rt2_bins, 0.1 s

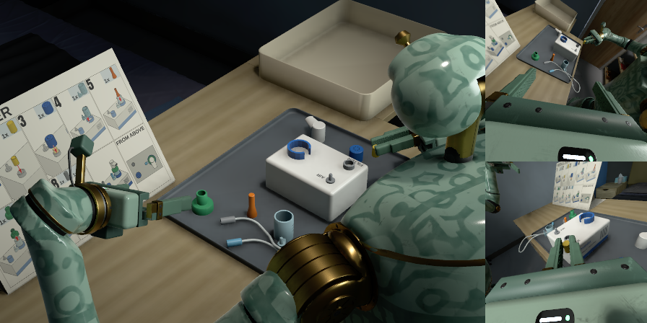R 485 -159 126, 31 93 -21, 95 -32 0, 14. L 390 348 283, 35 -82 -46, -85 -48 21, 110. Base. Camera -492 668 1053, 70 -38 -61, -49 -87 -2

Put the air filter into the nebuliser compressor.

0 131 137 128 128 128 128 255 128 128 128 128 128 128 0 128 128 128
